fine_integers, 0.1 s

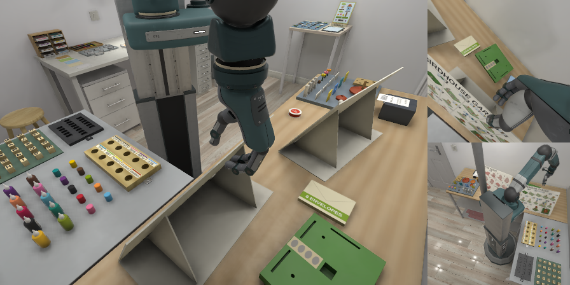R 611 0 1108, -48 -31 -82, 70 42 -57, 31, tips 15 24 124, 24 70 125, 6 70 125. Base. Camera 881 -117 1357, -74 26 -62, 35 94 -2
61117,-36,110831,-13550,-24012,7735,3093,1492,2395,12399,2372,7017,12512,602,6958,12503,0,0,0

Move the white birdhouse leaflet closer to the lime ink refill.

60982,68,110538,-13554,-24012,7734,3133,1504,2331,12408,2371,7037,12516,600,6977,12510,-1,0,0
